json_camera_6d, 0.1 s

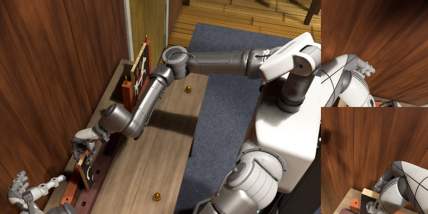R -285 194 1197, -15 88 45, -96 -23 14, 7, tips 16 33 134, 17 64 136, 7 47 80, -11 43 71. L -327 192 897, 25 -43 87, 95 -8 -31, 104, tips 9 10 133, 25 -112 135, 7 -113 135, -11 -113 131. Base. Camera 1305, 0 -63 -78
{"right": {"position": [-0.285, 0.194, 1.197], "rotation": [-0.227, 0.415, -0.881, -0.963, -0.233, 0.139], "gripper": 0.007, "thumb": [0.016, 0.033, 0.134], "index": [0.017, 0.064, 0.136], "middle": [0.007, 0.047, 0.080], "ring": [-0.011, 0.043, 0.071]}, "left": {"position": [-0.327, 0.192, 0.897], "rotation": [-0.199, -0.898, -0.392, 0.949, -0.076, -0.307], "gripper": 0.104, "thumb": [0.009, 0.010, 0.133], "index": [0.025, -0.112, 0.135], "middle": [0.007, -0.113, 0.135], "ring": [-0.011, -0.113, 0.131]}, "base": [0.000, 0.000, 0.000]}

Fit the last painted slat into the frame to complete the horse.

{"right": {"position": [-0.285, 0.194, 1.197], "rotation": [-0.227, 0.415, -0.881, -0.963, -0.233, 0.138], "gripper": 0.000, "thumb": [0.017, 0.038, 0.134], "index": [0.018, 0.060, 0.136], "middle": [0.007, 0.047, 0.080], "ring": [-0.011, 0.043, 0.072]}, "left": {"position": [-0.327, 0.192, 0.897], "rotation": [-0.199, -0.898, -0.391, 0.949, -0.076, -0.306], "gripper": 0.104, "thumb": [0.009, 0.010, 0.133], "index": [0.025, -0.112, 0.135], "middle": [0.007, -0.113, 0.135], "ring": [-0.011, -0.113, 0.131]}, "base": [0.000, 0.000, 0.000]}
